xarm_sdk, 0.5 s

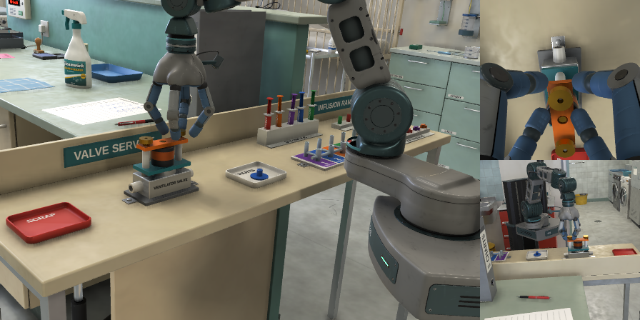R 554 -205 136, 0 0 -100, 7 100 0, 43, tips 0 -31 157, 31 0 157, 0 31 157, -30 0 157. Base. Camera 437 852 439, -1 -94 -33, -100 -1 6
arm.set_servo_cartesian([554.4, -204.6, 136.1, 179.9, 0.0, 175.7])
arm.set_gripper_position(226)
arm.move_thumb(0.0, -30.7, 157.1)
arm.move_index(31.1, 0.0, 157.3)
arm.move_middle(0.0, 31.0, 157.0)
arm.move_ring(-30.2, 0.0, 157.5)
base.move(0.0, 0.0, 0.0)

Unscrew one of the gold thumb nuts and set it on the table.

arm.set_servo_cartesian([554.7, -204.8, 136.1, 180.1, -0.2, 106.8])
arm.set_gripper_position(224)
arm.move_thumb(0.0, -31.4, 157.3)
arm.move_index(30.1, 0.0, 157.3)
arm.move_middle(0.0, 30.4, 157.0)
arm.move_ring(-30.5, 0.0, 156.9)
base.move(-0.1, 0.0, 0.0)
